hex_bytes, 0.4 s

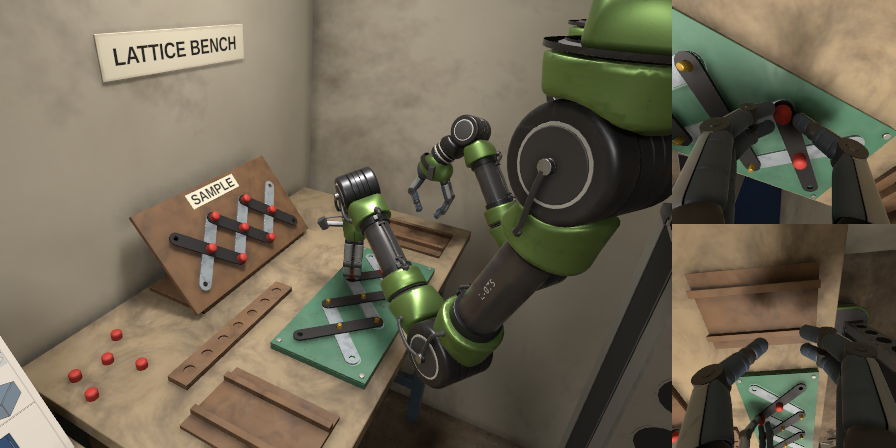R 275 517 1073, 1 100 0, 89 -1 -45, 35, tips 0 -26 145, 12 25 146, -12 26 147. L 67 579 863, 0 100 -5, 11 5 99, 19, tips 0 19 145, 12 -18 147, -12 -17 146. Base. Camera 613, 2 47 88, 100 -5 0

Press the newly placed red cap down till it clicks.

800800800800800800B978008008008008008008008008007FC8017CC800800800F7F8007D27FD8008377FF800837800800800800
